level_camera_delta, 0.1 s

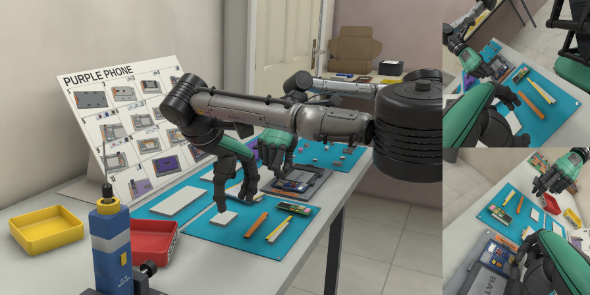R 142 384 958, 1 100 0, -53 0 -85, 2, tips 18 33 107, 19 58 108, 7 44 69, -10 41 61, -21 40 55. L 26 338 728, 0 100 0, -66 0 -75, 49, tips 15 -15 124, 23 -79 125, 6 -79 125, -10 -40 66, -22 -39 60. Base. Camera 1263, 0 31 95, 100 -1 0

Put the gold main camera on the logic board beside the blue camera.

R492508488500501500498t500502499i500497499m500500501r500500501l500500500 L500500500500500500501t500500500i500499500m500500500r500500500l501500500
